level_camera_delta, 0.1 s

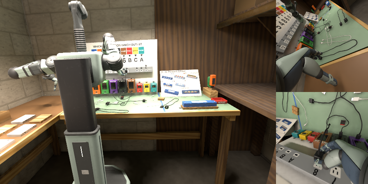R -135 160 1484, 77 1 64, 0 100 -1, 20, tips 13 23 104, 19 56 105, 5 56 105, -8 36 47. L -741 273 1273, 1 100 0, -92 1 -39, 81, tips 13 10 103, 18 -89 104, 3 -90 105, -11 -90 102. Base. Camera 447, -1 25 97, 100 5 0

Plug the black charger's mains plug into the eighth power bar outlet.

R500498509499501501485t502521493i499489496m500490496r500500500 L500500500500500500500 B500500500
